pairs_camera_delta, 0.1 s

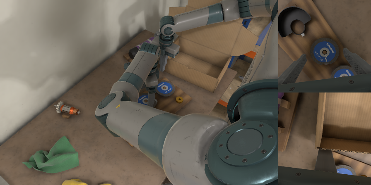R 121 -126 1262, -2 64 77, 83 44 -35, 0. L 33 17 1106, -2 64 77, -25 -75 61, 114. Base. Camera 1730, 2 -64 -77

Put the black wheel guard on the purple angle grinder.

R: position x=+5 y=-5 z=+4 | L: position x=+0 y=+4 z=+6 rotation rx=+0.0 ry=-0.1 rz=+0.0 | base forward=+0 left=+0 turn_left=+0.0
